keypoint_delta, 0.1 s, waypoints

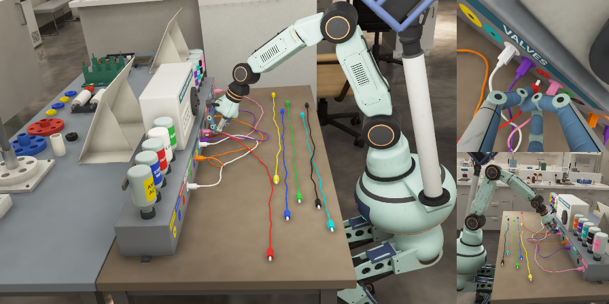R -117 707 1496, -54 84 6, -6 -11 99, 5, tips 0 -7 144, -10 -6 127, -5 12 148. Base. Camera 767, -4 47 88, 100 9 0

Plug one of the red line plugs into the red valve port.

R496500498499499508500500497t500512492i501500501m509484493 B500500500
